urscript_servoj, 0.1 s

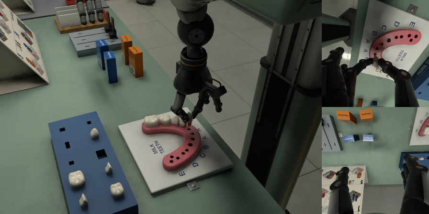R joints -38 130 39 124 -67 22 64, 443 -301 271, 0 0 -100, 0 100 0, 126, tips 0 -75 145, 23 74 147, 0 74 147, -23 74 147. L joints 96 10 -118 131 -65 -12 38, 290 46 87, -1 0 -100, 98 18 -1, 8, tips 0 15 144, 23 -79 144, 0 -11 146, -23 -78 145. Torso joints 831. Base. Camera 633 580 599, -35 -71 -61, -90 44 0
servoj([-0.6628, 2.2743, 0.6800, 2.1610, -1.1642, 0.3753, 1.1182]) # right
rq_move(0) # right
set_thumb([0.000, -0.075, 0.145]) # right
set_index([0.023, 0.074, 0.147]) # right
set_middle([0.000, 0.074, 0.147]) # right
set_ring([-0.023, 0.074, 0.147]) # right
servoj([1.6770, 0.1702, -2.0593, 2.2941, -1.1375, -0.2154, 0.6621]) # left
rq_move(239) # left
set_thumb([0.000, 0.015, 0.144]) # left
set_index([0.023, -0.079, 0.144]) # left
set_middle([0.000, -0.011, 0.146]) # left
set_ring([-0.023, -0.078, 0.145]) # left
set_torso([0.831])
set_base([0.000, 0.000, 0.0000])

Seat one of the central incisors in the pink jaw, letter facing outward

servoj([1.6715, 0.1700, -2.0632, 2.2891, -1.1350, -0.2209, 0.6558]) # left
rq_move(255) # left
set_thumb([0.000, 0.006, 0.141]) # left
set_index([0.023, -0.078, 0.145]) # left
set_middle([0.000, 0.003, 0.140]) # left
set_base([0.000, 0.000, -0.0003])
